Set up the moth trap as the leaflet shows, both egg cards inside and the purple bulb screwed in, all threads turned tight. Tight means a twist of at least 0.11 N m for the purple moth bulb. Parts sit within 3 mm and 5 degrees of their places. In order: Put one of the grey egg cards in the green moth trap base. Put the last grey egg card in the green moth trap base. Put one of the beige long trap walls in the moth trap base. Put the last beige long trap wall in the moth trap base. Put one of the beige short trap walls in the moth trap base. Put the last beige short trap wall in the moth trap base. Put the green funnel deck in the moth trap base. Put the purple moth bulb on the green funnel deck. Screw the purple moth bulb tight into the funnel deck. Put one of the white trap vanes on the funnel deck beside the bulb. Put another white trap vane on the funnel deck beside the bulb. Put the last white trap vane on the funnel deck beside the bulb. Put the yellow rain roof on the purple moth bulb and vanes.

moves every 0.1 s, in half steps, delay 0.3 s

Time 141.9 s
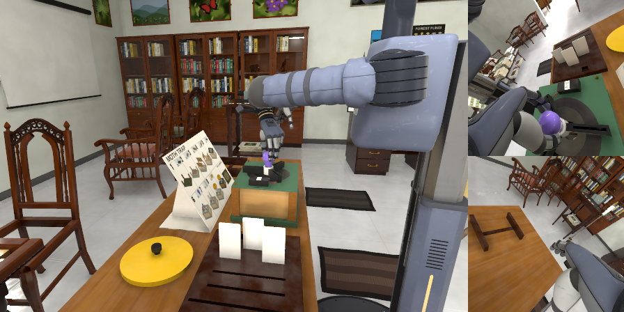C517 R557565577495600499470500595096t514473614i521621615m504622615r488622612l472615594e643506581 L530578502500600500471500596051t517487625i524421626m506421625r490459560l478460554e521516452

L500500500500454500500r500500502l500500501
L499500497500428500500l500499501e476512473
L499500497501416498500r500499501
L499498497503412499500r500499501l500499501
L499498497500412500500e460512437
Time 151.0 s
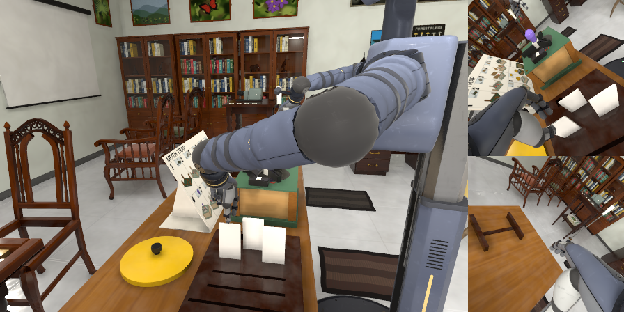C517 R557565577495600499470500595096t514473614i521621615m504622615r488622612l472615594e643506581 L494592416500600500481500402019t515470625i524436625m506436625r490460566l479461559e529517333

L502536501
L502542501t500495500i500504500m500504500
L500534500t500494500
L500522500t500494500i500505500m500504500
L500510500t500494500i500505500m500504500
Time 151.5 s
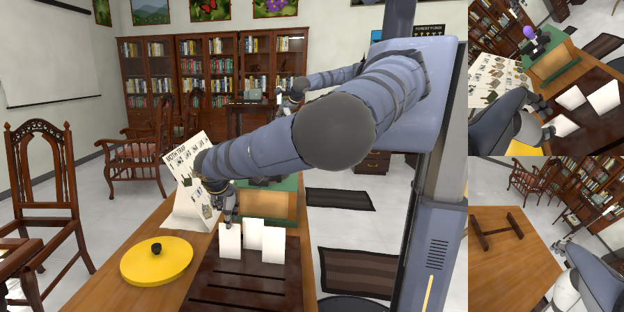C517 R557565577495600499470500595096t514473614i521621615m504622615r488622612l472615594e643506581 L494598416500600500481500402019t515470625i524436625m506437625r490460566l479461559e528519333

Lt500495500i500505500m500504500
Lt500495500i500505500m500505500
Lt500495500i500505500m500505500
Lt500497499i500501500m501500500
Lt500492497i499502499m500501499
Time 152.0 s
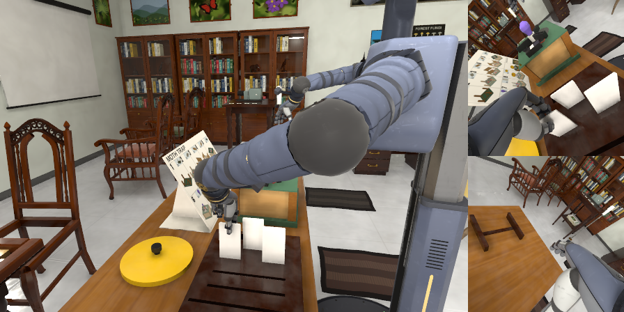C517 R557565577495600499470500595096t514473614i521621615m504622615r488622612l472615594e643506581 L494602416500600500481500402003t515461625i524444625m506443625r490460566l479461559e527521335

Lt501488496i499504498m500503498r500500497l500500498
Lt501487495i498506497m499506497l500500497
Lr500500497
Li499507498r500500497l501500497
L500498500m500506497r500500497
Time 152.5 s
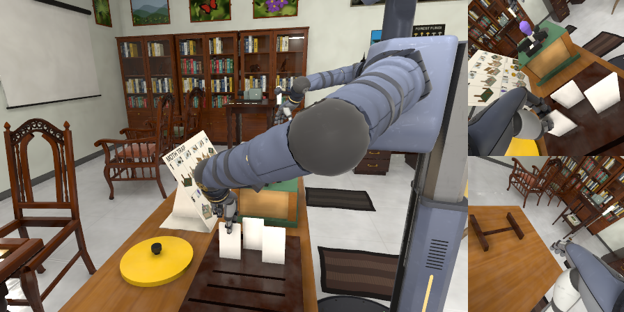C517 R557565577496600499470500595096t514473614i521621615m504622615r488622612l472615594e643506581 L494602416500600500481500402000t515459625i524445626m506444626r490460564l479461558e527521335

L500488500i499507498r500500497l501499498e497488501
L500474500r500500497l500500498
L501454503
L501436510500498500500r500499498l500500498
L499424527500494500500
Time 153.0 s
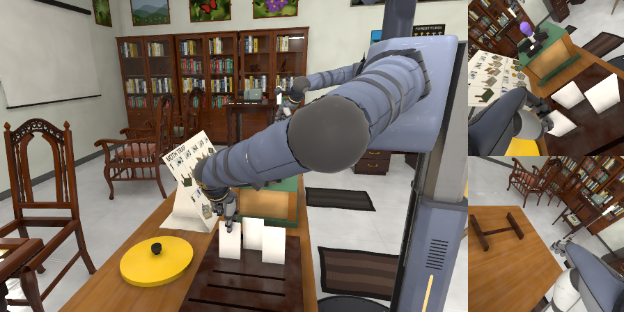C517 R557565577496600499470500595096t514473614i521621615m504622615r488622612l472615594e643506581 L494601416500600500481500402000t515459624i524445626m506445625r490460560l479461555e527520335

L498418549500488500500
L498414561500486500500r499499499l500499499
L497414563500486500500
L497414563500486500500
L498414561500484500500r500499499l500499499e466472532
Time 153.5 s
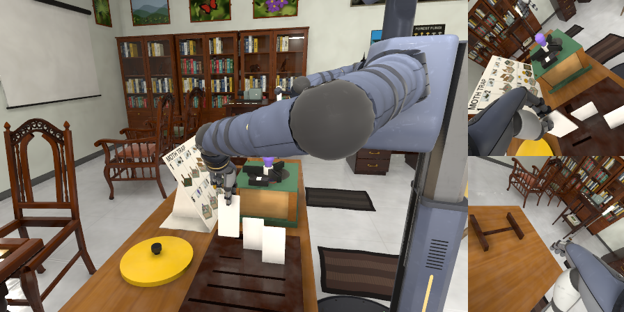C517 R557565577496600499470500595096t514473614i521621615m504622615r488622612l472615594e643506581 L493582423500600500488500401000t515459624i524445626m506445625r490459558l479460552e527515334

L498414561500484500500e466472536
L500414562500486500500e464474540
L501420564500486500500e465474542
L502428567500484500500e463468550
L510442574500480500500
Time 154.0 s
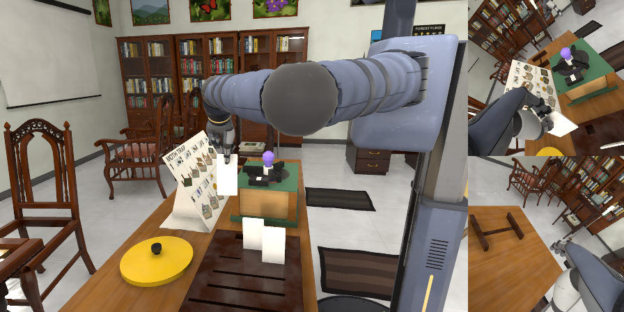C517 R557565577495600499470500595096t514473614i521621615m504622615r488622612l472615594e643506581 L493558440499600500502500400000t515459624i524445626m506445625r490458556l478459551e520509341

L519460581500478500500
L528480591500476500500
L537494594500472500500
L549500589502472501500
L559500583502474501500e475474591
